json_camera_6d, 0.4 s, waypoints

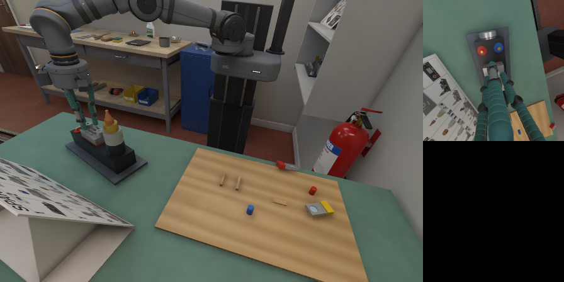R -425 -63 679, -8 80 60, 2 -60 80, 31. Base. Camera 507, 8 -80 -60
{"arm": {"position": [-0.425, -0.063, 0.679], "rotation": [-0.997, -0.075, -0.034, 0.018, -0.599, 0.801], "gripper": 0.031}, "base": [0.000, 0.000, 0.000]}

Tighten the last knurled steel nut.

{"arm": {"position": [-0.425, -0.064, 0.679], "rotation": [-0.683, 0.390, -0.618, -0.726, -0.458, 0.513], "gripper": 0.031}, "base": [0.000, 0.000, 0.000]}
